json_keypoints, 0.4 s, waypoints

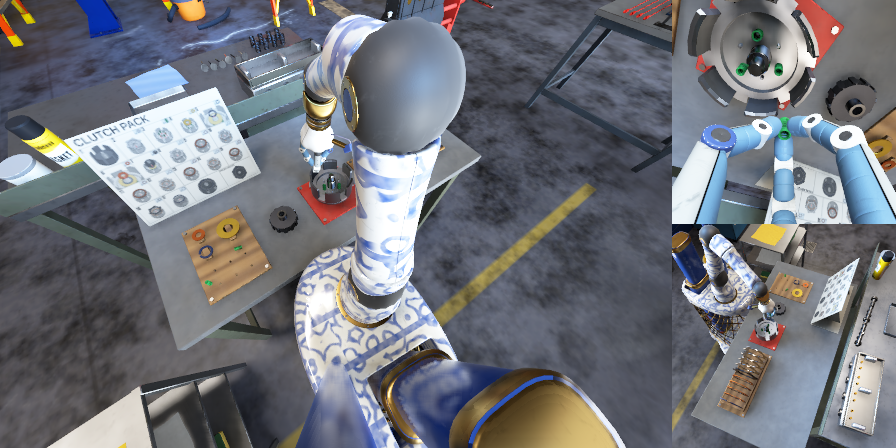R 449 -39 178, 10 9 -99, -14 99 8, 6, tips 0 -11 146, 10 6 146, -9 5 146. Base. Camera -2 122 689, 42 -21 -88, -45 -89 0
{"arm": {"points": [436.6, -50.4, 297.0, 450.8, -52.3, 177.1, 447.0, -26.4, 179.2], "thumb": [0.0, -11.1, 146.0], "index": [10.0, 6.1, 145.8], "middle": [-9.4, 5.0, 146.3]}, "base": [0.0, 0.0, 0.000]}

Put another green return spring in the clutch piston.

{"arm": {"points": [449.2, -81.9, 248.4, 464.3, -80.3, 129.0, 461.5, -60.6, 130.6], "thumb": [0.0, -2.6, 141.6], "index": [2.0, -0.9, 140.8], "middle": [1.6, 0.0, 140.3]}, "base": [-0.1, 0.0, 0.000]}
